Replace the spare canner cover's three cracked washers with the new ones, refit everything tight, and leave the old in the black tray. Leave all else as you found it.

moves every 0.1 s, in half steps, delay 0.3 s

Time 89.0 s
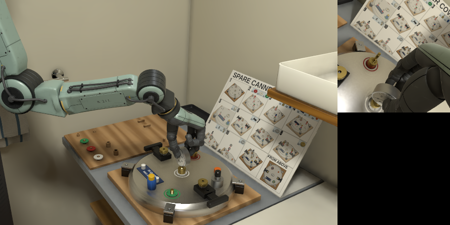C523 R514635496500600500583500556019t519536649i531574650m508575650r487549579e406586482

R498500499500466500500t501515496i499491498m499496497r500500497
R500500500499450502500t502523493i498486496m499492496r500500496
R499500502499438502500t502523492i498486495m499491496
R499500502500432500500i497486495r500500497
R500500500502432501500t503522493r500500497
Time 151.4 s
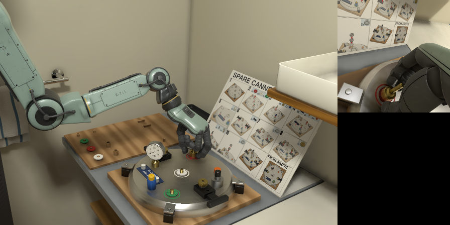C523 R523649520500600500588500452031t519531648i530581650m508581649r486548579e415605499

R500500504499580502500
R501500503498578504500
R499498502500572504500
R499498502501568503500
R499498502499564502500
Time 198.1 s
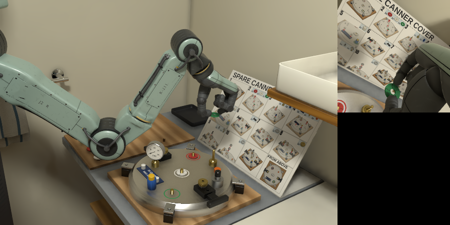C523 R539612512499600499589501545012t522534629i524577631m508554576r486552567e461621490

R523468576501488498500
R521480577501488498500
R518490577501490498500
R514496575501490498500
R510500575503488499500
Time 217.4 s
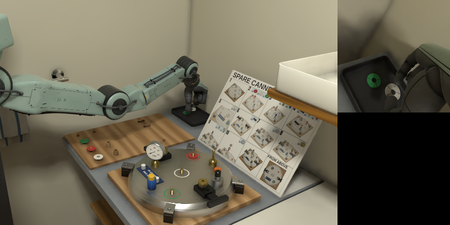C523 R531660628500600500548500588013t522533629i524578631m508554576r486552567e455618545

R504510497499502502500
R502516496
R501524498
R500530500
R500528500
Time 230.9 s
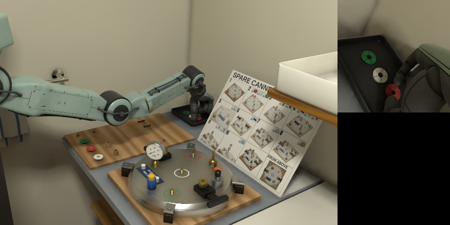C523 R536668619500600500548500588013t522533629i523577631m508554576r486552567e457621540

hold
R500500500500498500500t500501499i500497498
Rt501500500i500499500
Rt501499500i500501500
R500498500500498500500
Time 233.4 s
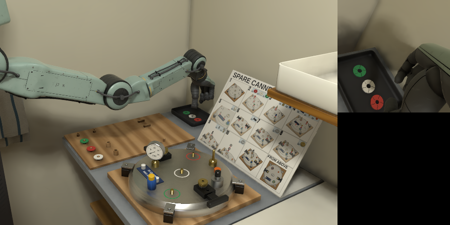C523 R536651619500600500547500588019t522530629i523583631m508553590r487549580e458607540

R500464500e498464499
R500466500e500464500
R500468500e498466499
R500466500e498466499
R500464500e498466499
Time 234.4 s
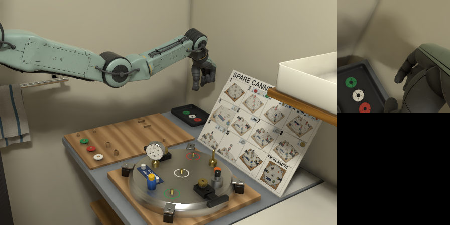C523 R536631619500600500547500588019t522530629i523583631m508553590r487549580e458588540

R500468500e498466499
R500464500e498464499
R498462499e498464499
R497460501e498462499
R499460502e500460500
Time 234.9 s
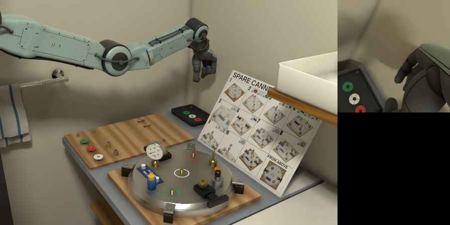C523 R536622619500600500547500588019t522530629i523583631m508553590r487549580e458579540

R500464500e500464500
R500466500e501466498
R500468500e498466499
R500464500e500464500
R500462500e500464500
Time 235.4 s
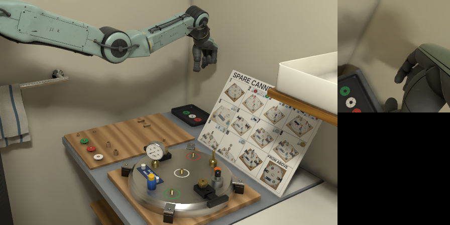C523 R536612619500600500547500588019t522530629i523583631m508553590r487549580e457568540

R500464500e500466500
R500468500e498468499
R500468500e498468499
R500470500e498468499
R498476499e498470499
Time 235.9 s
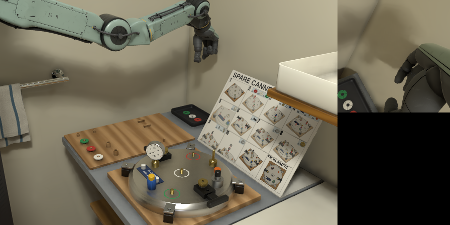C523 R536602619500600500547500588019t522530629i523583631m508553590r487549580e458559540

R498484499e498476499
Re498488499
hold
hold
hold
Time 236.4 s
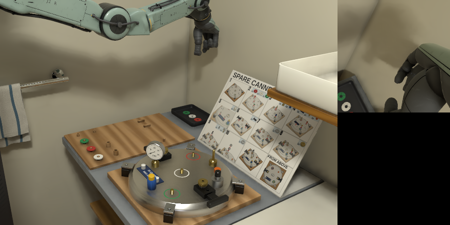C523 R536596619500600500547500588019t522530629i523583631m508553590r487549580e457550540

hold
R493496496500502500500
R482498491500506500500
R468502483500512500500
R458504478500514500500
R449510473500516500500
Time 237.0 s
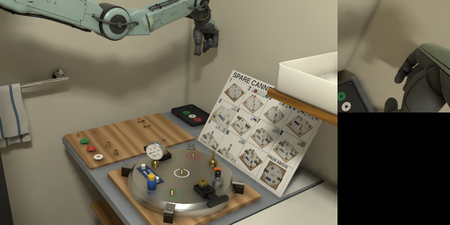C523 R536596618500600500547500588019t522530629i523583631m508553590r487549580e457551539

R443516470500520500500
R436524466499522502500
R429534463499524502500
R423544457499526502500
R419550457499526502500
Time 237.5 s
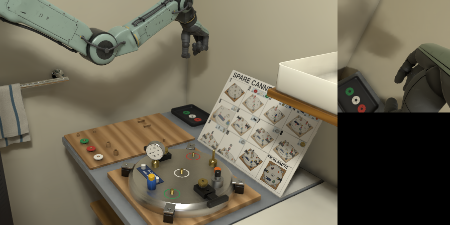C523 R524598612501600501560499580019t522530629i523583631m508553590r487549580e446571535

R420552458497526501500
R420554458497526501500
R420556458499528502500
R420556458499528502500
R420556458497526501500
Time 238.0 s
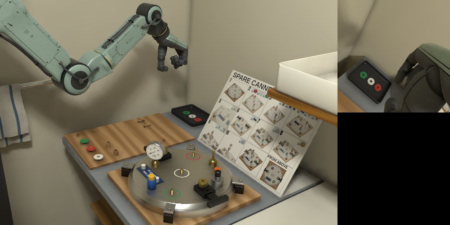C523 R503609601501600501577498564019t522530629i523583631m508553590r487549580e426592526

R420554458497526501500
R420554458499528502500
R420556458499528502500
R419556457497526501500
R419554457499526502500
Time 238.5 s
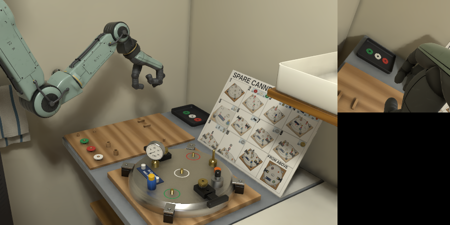C523 R481624589501600501591499542019t522530629i523583631m508553590r487549580e405604513

R420554458499526502500
R422554459499526502500
R422554459499526502500
R420554458499526502500
R422552459499526502500
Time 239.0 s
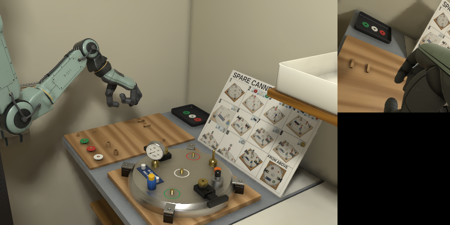C523 R459639577501600501599499517019t522530629i523583631m508553590r487549580e389610497

R424550460499526502500
R429544463499524502500
R435540465496518503500
R446536469496510491500
R457532475494500481500
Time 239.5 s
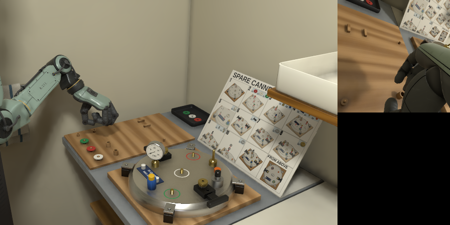C523 R438653565501600502600499491019t522530629i523583631m508553590r487549580e381611483

R467528480493492474500
hold
hold
hold
R486526488
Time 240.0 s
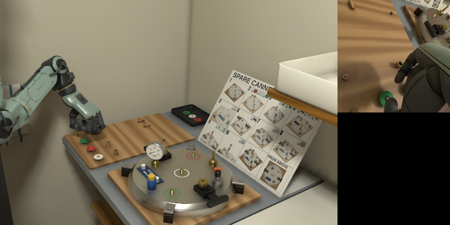C523 R427657561487599503595514471019t522530629i523583631m508553590r487549580e381611482

R486528488493480462500
R486536488492478460500
R481544488492476460500
R475554487
R470560489
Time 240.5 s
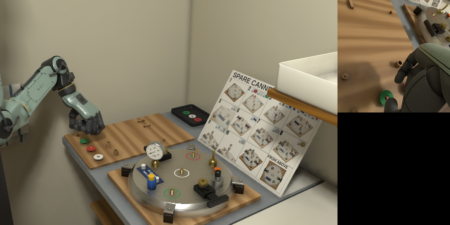C523 R428657561487599503595513471019t522530629i523583631m508553590r487549580e381611482

R467560489
R463550496489476465500
R463534501
hold
hold
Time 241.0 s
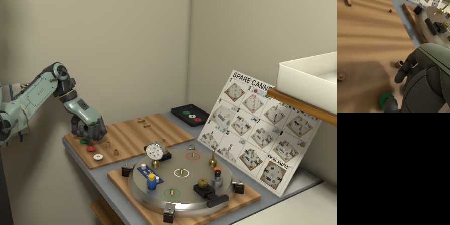C523 R429663558490599503595511471019t522530629i523583631m508553590r487549580e380611480

R506500501
hold
hold
hold
R499500502
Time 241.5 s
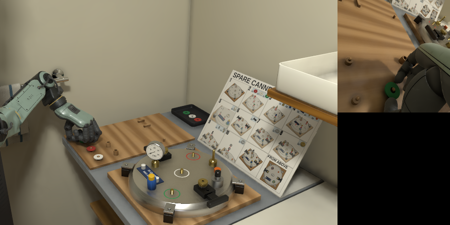C523 R426666559504600499598496480019t522530629i523583631m508553590r487549580e380611476

R501500503
hold
hold
hold
Rt500503500i500496500
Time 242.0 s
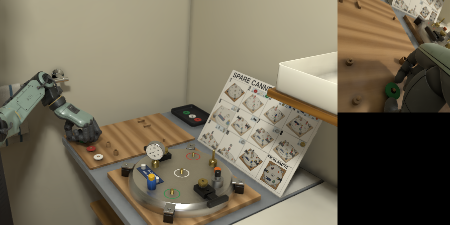C523 R426666559505600499598495480019t522530629i522583631m508553590r487549580e380611476

Rt501504500i501494500
R500500500500498500500t500504500i501494500
R500500500i501494500
Rt500499499i500498499m500500499r500500499
R500502500500498500500t500501498i500497498m500500496r500500497
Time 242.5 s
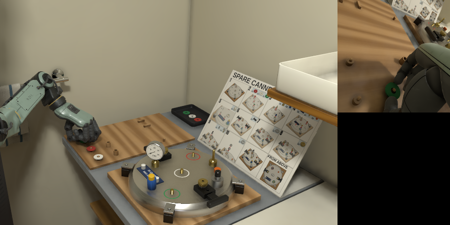C523 R426665559505600499598495480014t522533629i523579631m508553590r487549580e380611476

R500502500t501502498r500500496
R500500500t501504499i501496499m500500496r500500496
R500498500m500500496r500500497
R500496500500498500500m500500496r500500497
R500488500m500500496r500501497
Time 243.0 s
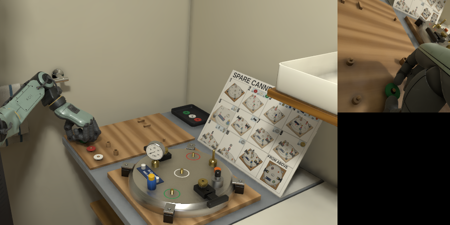C523 R426665559505600499598495482013t522533628i523577630m508553586r487549577e380611476

R501480498i500496498r500501497
R507470495
R515460490500498500500
R526450480500494500500
R539438473505490503500
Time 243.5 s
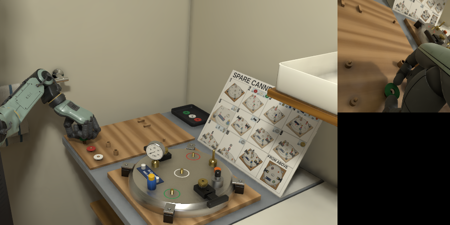C523 R426662559505600499598495483012t523534629i523577631m508553580r487550571e380611475

R555426461514488512500
R567420447523486521500
R588406431533484524500
R502500488503496504500 B500500500
R506502489
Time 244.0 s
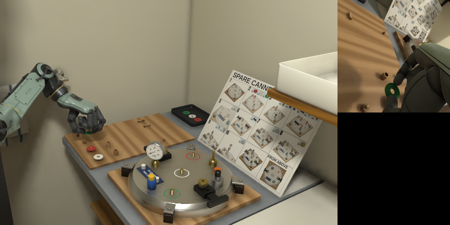C523 R432654554513598484599486492012t523534629i523577631m508553580r487550571e380611475

R498516495511500517500
hold
R499502502
R498500499508498506500
R498502499
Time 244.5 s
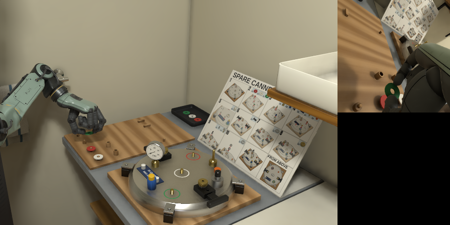C523 R433653552516597481598483492012t523534629i523577631m508553580r487550571e380611477

R500504500
R500506500
R501508498
R502510496
R503508495
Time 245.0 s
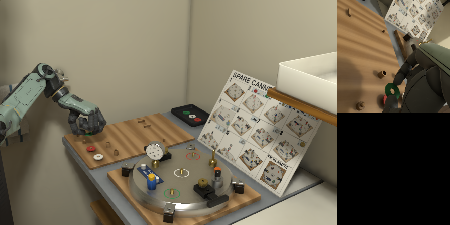C523 R433654552513598484599486492012t523534629i523577631m508553580r487550571e380611475

R504506493
R505504491498500499500
R506502492
R506500492
R506498489
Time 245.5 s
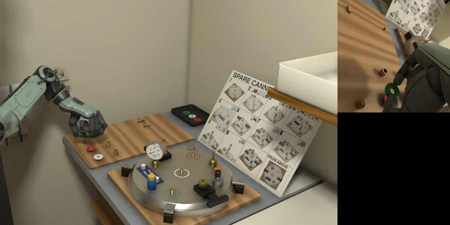C523 R434656550512598485599487492012t523534629i523577631m508553580r487550571e379611474

R506498489
R506500489
R506500489
R506500492
R506500492
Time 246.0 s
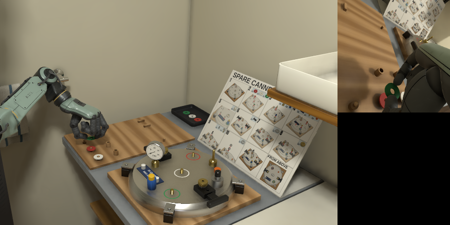C523 R435656548512598484599486492012t523534629i523577631m508553580r487550571e379610472

R506498489
R506496489
R505496491
R506498492
R506498494
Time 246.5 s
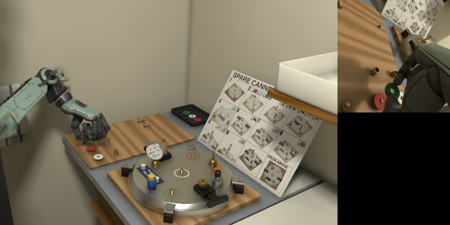C523 R437656545512598484599486492012t523534629i523577631m508553580r487550571e378610470

hold
hold
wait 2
R510498498
R526494498
R546486495502500501500
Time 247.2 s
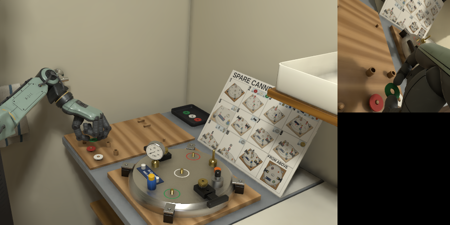C523 R438656544512598484599486492012t523534629i523577631m508553580r487550571e377610469

R564478491
R580466486504500502500
R591454482
R592446476504500502500
R589440473504500500500
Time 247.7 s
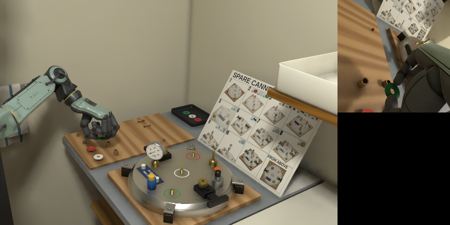C523 R448653543511598485599487492012t523534629i523577631m508553580r487550571e376610471

R583438467504500500500
R579440462
R574448458502498501500
R570460453504494502500
R564472448504490502500
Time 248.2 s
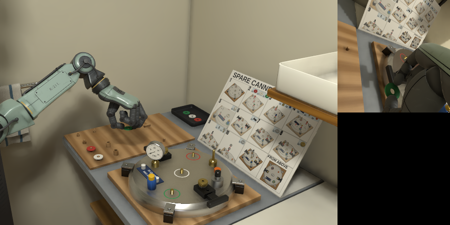C523 R472638536509599489599491492012t523534629i523577631m508553580r487550571e379611482

R558482442502486501500
R552492439502482501500
R547498437504478502500
R541500431504474502500
R537500425504474502500
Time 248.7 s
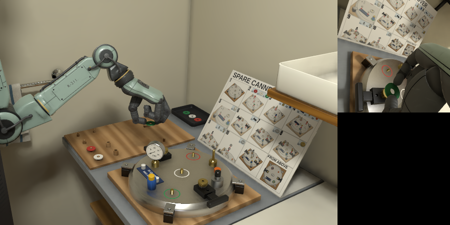C523 R490629523506599492600493499012t523534629i523578631m508553580r487550571e388611488

R531500419504474502500
R528500417501474503500
R522500412501474503500
R517500407501474503500
R512508409500476504500
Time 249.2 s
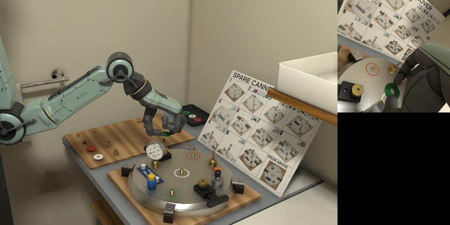C523 R502629503505600498597496523012t523534629i523577631m508553580r487550571e394611486

R508516412500478504500
R503526425501482503500
R501536442501486503500
R501546464499490502500
R500552482
